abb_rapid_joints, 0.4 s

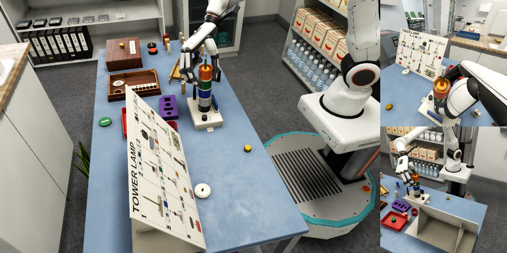R joints 30 17 96 30 72 -70, 634 -106 172, -8 48 -87, 99 13 -2, 49, tips 21 28 177, 34 98 178, 9 99 178, -14 61 80, -31 59 72. Torso joints 355. Base. Camera 862 634 710, -16 -68 -71, -97 24 -2
MoveAbsJ [29.8,16.8,95.5,30.0,71.8,-69.9], vmax, fine, tool0;
g_MoveTo 49.4;
Set_thumb [21.1,28.0,176.7];
Set_index [33.6,98.3,178.3];
Set_middle [8.8,99.1,178.3];
Set_ring [-14.1,61.1,79.6];
Set_little [-31.2,59.5,72.5];
Set_torso [355.3];
Set_base [0.0,0.0,0.0];

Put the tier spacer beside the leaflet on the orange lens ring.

MoveAbsJ [33.6,19.2,88.3,25.4,76.3,-68.1], vmax, fine, tool0;
g_MoveTo 65.9;
Set_thumb [21.1,22.9,176.7];
Set_index [33.6,109.3,178.2];
Set_middle [8.8,110.1,178.3];
Set_ring [-14.0,57.2,89.0];
Set_little [-31.0,56.6,80.1];
Set_base [-0.1,0.2,0.0];
